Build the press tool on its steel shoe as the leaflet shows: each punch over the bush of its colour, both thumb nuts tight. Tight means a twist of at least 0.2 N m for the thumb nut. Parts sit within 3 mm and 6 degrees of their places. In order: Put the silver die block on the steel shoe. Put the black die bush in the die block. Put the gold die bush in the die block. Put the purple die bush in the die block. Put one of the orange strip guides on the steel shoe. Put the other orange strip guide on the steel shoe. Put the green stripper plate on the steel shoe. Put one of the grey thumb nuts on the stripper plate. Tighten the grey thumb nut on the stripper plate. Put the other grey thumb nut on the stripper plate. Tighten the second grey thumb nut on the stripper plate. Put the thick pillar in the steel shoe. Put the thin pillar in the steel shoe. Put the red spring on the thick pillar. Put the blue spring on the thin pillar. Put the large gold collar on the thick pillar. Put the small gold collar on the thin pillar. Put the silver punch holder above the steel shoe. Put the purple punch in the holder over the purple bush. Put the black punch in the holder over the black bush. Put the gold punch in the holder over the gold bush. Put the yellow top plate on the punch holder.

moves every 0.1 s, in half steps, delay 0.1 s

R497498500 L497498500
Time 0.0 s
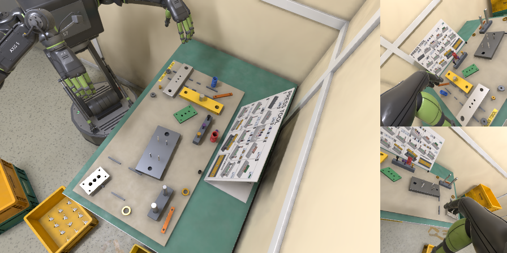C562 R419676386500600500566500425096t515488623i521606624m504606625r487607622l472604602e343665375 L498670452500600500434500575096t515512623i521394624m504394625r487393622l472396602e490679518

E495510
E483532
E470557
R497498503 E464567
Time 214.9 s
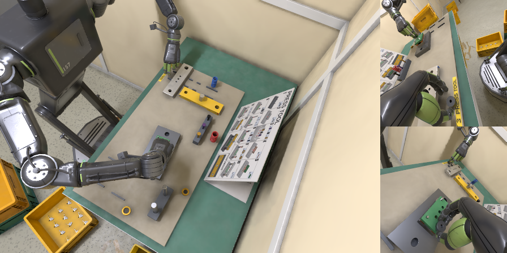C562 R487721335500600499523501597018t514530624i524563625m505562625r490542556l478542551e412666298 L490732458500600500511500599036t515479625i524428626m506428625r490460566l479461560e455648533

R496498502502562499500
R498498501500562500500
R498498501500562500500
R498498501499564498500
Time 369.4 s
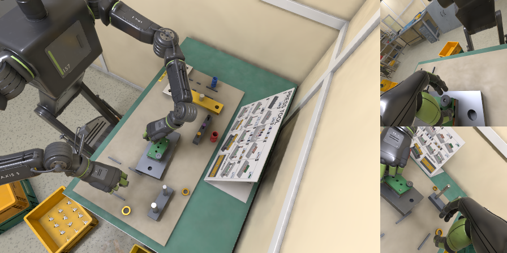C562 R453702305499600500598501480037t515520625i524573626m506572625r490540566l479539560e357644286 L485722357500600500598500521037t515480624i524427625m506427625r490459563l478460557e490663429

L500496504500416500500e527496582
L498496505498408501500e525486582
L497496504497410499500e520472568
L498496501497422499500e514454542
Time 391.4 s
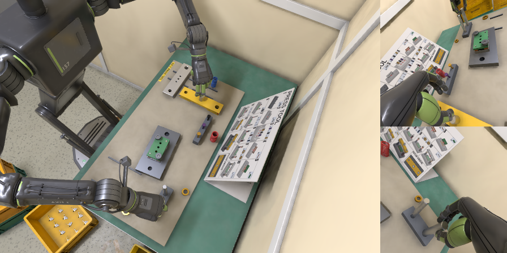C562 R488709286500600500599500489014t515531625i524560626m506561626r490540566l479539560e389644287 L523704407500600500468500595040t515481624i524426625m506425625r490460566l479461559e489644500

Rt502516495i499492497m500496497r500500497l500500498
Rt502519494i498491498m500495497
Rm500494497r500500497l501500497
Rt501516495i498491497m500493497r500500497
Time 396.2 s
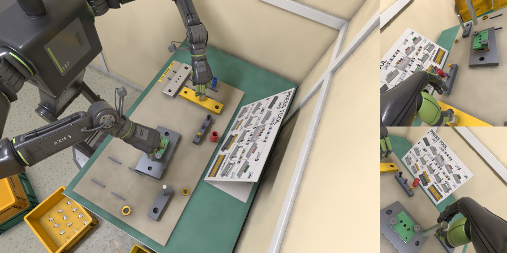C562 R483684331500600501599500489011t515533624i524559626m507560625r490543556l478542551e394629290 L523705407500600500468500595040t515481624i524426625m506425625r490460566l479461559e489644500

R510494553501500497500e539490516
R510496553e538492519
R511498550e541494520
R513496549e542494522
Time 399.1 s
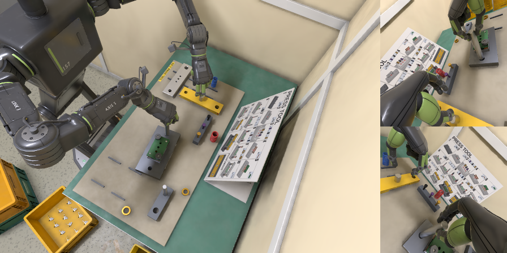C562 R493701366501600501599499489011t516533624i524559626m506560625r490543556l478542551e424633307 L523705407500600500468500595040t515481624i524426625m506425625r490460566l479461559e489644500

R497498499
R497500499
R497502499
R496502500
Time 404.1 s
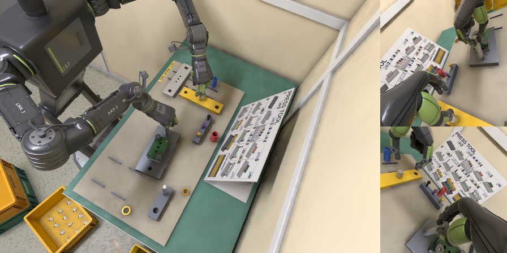C562 R493708367501600501599499489006t517536624i524554625m505561625r490543556l479542551e425638307 L523705407500600500468500595040t515481624i524426625m506425625r490460566l479461559e489644500

Rm500489494
R498496501t499511496
R498494501
R497492499
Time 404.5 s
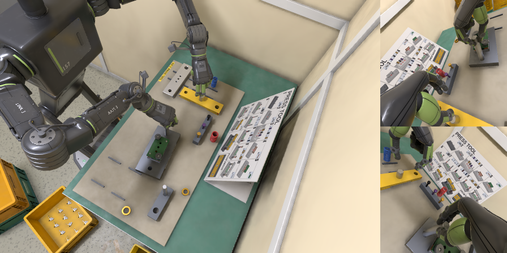C562 R493708367501600501599499489006t516536624i524554625m505561625r490543556l479542551e425638307 L523705407500600500468500595040t515481624i524426625m506425625r490460566l479461559e489644500

R497490499
hold
Rm501488494
hold
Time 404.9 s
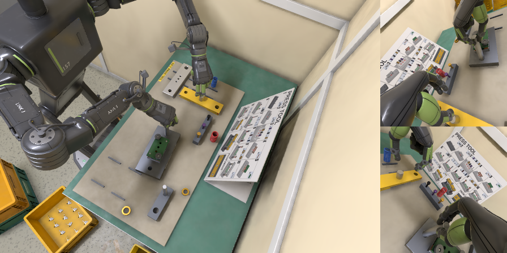C562 R493707367501600501599499489006t516536624i524554625m505560625r490543556l479542551e425638307 L523705407500600500468500595040t515481624i524426625m506425625r490460566l479461559e489644500

hold
R497498499
R498500501
R498500501
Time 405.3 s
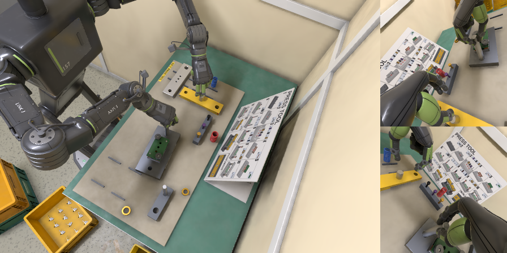C562 R493707367501600501599499489007t516536624i524554625m507560625r490543556l479542551e425638307 L523705407500600500468500595040t515481624i524426625m506425625r490460566l479461559e489644500

R498500501t499511497i499499500
R498500501
hold
R497500499
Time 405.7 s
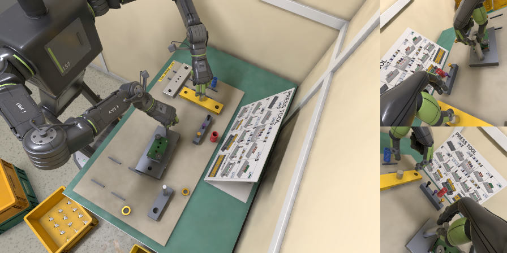C562 R493708367501600501599499489007t516535624i523554625m507560625r490543556l479542551e426638307 L523705407500600500468500595040t515481624i524426625m506425625r490460566l479461559e489644500

R497500499
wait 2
R497502499t499506498i500499500m499494498
Rt500501500i500501500m500500501
Rt500498500i500502500m500502500
Rt500496500i500505500m501504500
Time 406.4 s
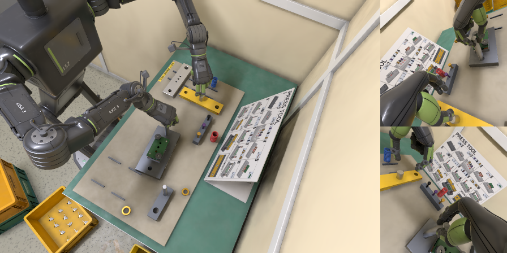C562 R494708367501600501599499489008t515535624i523554625m506561625r490543556l479542551e426639308 L523705407500600500468500595040t515481624i524426625m506425625r490460566l479461559e489644500

Rt500490499i501514500m500510499r500499502l500499501
Rt500487499i500515500m500513499r500498506l500498505
Rt500491500m500506500r500499505l500499505
Rt500497501r500499505l500499505
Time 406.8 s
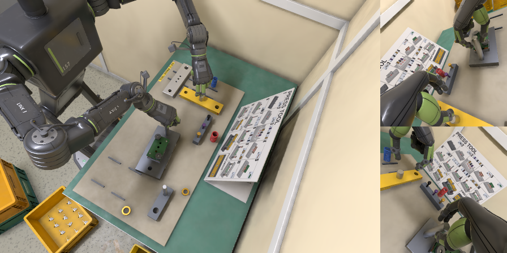C562 R494708367501600501599499489029t515525624i524567625m507571625r490542558l479541552e426639308 L523705407500600500468500595040t515481624i524426625m506425625r490460566l479461559e489644500

Rm500498501r500499505l500499504
Rt500501500l500499503
hold
Rl500500501
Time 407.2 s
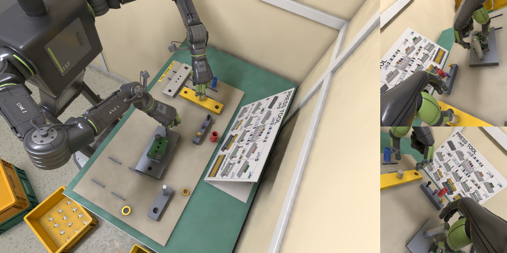C562 R493708367501600501599499489034t515522625i523571625m507572625r490541565l479539558e426639308 L523705407500600500468500595040t515481624i524426625m506425625r490460566l479461559e489644500

hold
hold
R496480500e498484501
R496464500e496472500
R496452500
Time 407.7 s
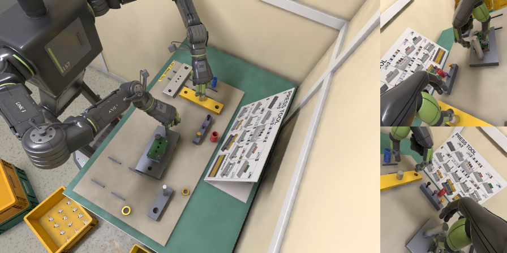C562 R493706367501600501599499489034t515522624i523571625m507572625r490541566l479539559e426637308 L523705407500600500468500595040t515481624i524426625m506425625r490460566l479461559e489644500

R496448497
R498458487
R500474473
R501482453
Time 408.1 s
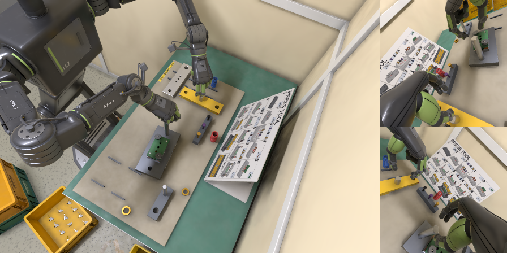C562 R493697366501600501599499489034t515522624i523571625m507572625r490541566l479539559e424632307 L523705407500600500468500595040t515481624i524426625m506425625r490460566l479461559e489644500

R504486436
R501492430e461498470
R499496429e462498472
R499496436
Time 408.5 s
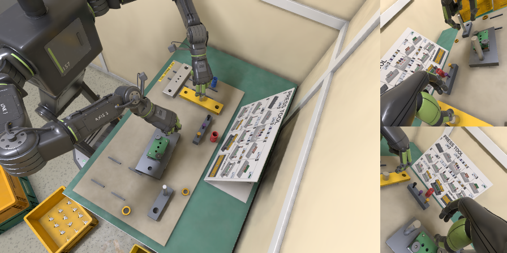C562 R494695352501600501599499489034t515522624i523571625m507572625r490541566l479539559e416631301 L523705407500600500468500595040t515481624i524426625m506425625r490460566l479461559e489644500

R500498442
R499500443
R499500440
R499502440498500501500
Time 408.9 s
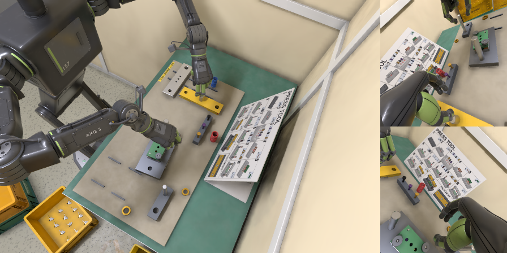C562 R495695339501600501599499489034t515522624i523571625m507572625r490541566l479539559e409632296 L523705407500600500468500595040t515481624i524426625m506425625r490460566l479461559e489644500

R499502440
R498502441e479502490
R498504441
R499502443
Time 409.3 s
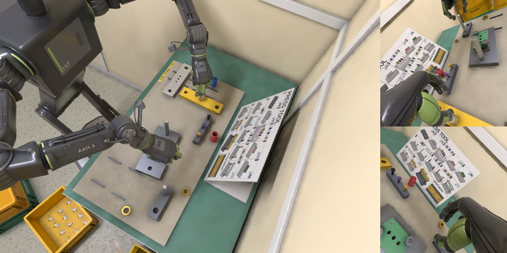C562 R495696325500600501599500489034t515522624i523571625m507572625r490541566l479539559e403633293 L523705407500600500468500595040t515481624i524426625m506425625r490460566l479461559e489644500

R498504445
R500506446498500501500
R499508445
R499508445
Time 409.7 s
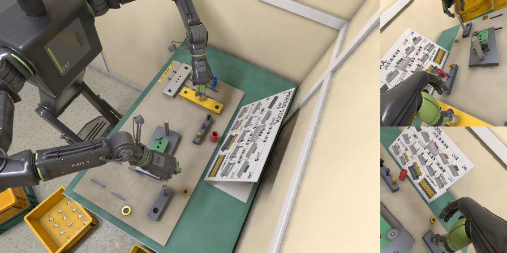C562 R495697313500600500599500489034t515522624i523571625m507572625r490541566l479539559e399635291 L523704407500600500468500595040t515481624i524426625m506425625r490460566l479461559e489644500

R499510447
R499510458
R499508471e503502501
R499502485
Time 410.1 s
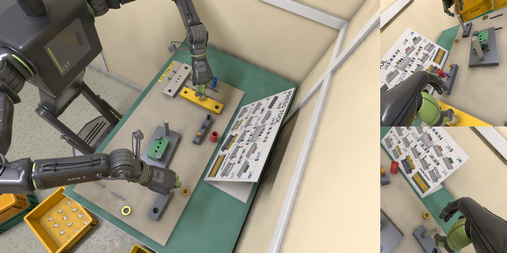C562 R496700303500600500599500489034t515522624i523571625m507572625r490541566l479539559e397638290 L523705407500600500468500595040t515481624i524426625m506425625r490460566l479461559e489644500

hold
hold
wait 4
R499498503
hold
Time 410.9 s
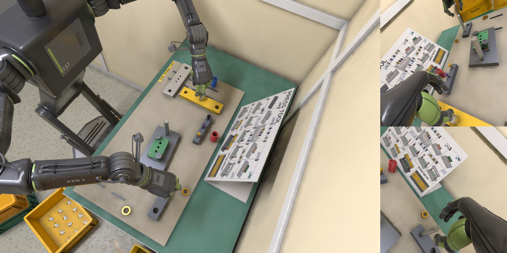C562 R496700301500600500599500489034t515522624i523571625m507572625r490541566l479539559e397638290 L523705407500600500468500595040t515481624i524426625m506425625r490460566l479461559e489644500

hold
hold
R498502501t500502499m499498499
R497506499t500507499i500498500m499496499r500500499l500500499
R497508499t500502500i500500501m500499500r500499500l501500500
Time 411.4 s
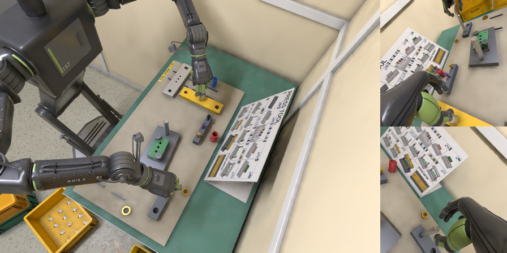C562 R496701301500600500599500489033t515523624i523571625m506571625r490541566l479539559e397638290 L523705407500600500468500595040t515481624i524426625m506425625r490460566l479461559e489644500

R499510498t500506500i500498500m500498500r500500499l500500499
R499512498t500499500i500499500m500499500r500500501l500500501
R497512499t500497501m500500501
R496510502m500501500
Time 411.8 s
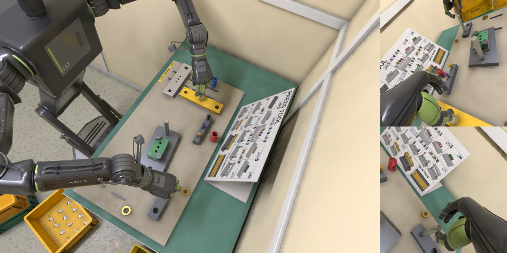C562 R496703301500600500599500489026t515528624i523569625m506568625r490540565l479539559e398639290 L523705407500600500468500595040t515481624i524426625m506425625r490460566l479461559e489644500

R496510502m500501500
R498512501
R498512501
R498510501
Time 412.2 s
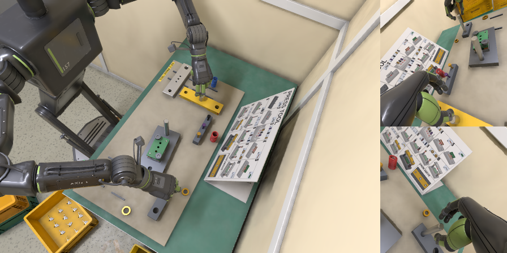C562 R496706301500600500599500489030t515524625i523569625m506569625r490540566l479539560e398641290 L523705407500600500468500595040t515481624i524426625m506425625r490460566l479461559e489644500

R498510501
R498508501
R498506501
hold
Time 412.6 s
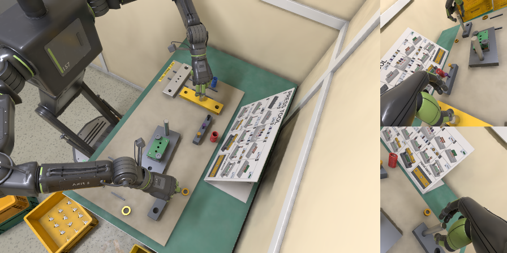C562 R496709301500600500599500489030t515524625i523569625m506569625r490540566l479539560e398642290 L523705407500600500468500595040t515481624i524426625m506425625r490460566l479461559e489644500

hold
hold
R494496501
hold
hold
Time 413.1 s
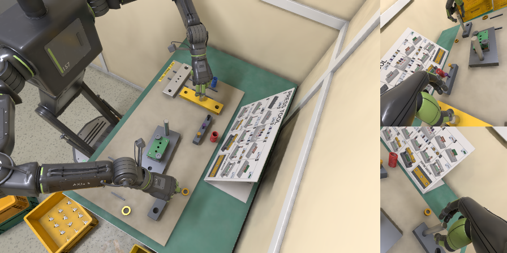C562 R496709301500600500599500489030t515524625i523569625m506569625r490540566l479539560e398642290 L523705407500600500468500595040t515481624i524426625m506425625r490460566l479461559e489644500

hold
Rt500507499i500496500m500495500
hold
Rt500506500i500495500m500495500
R496498502t500503500i500495500m500495500
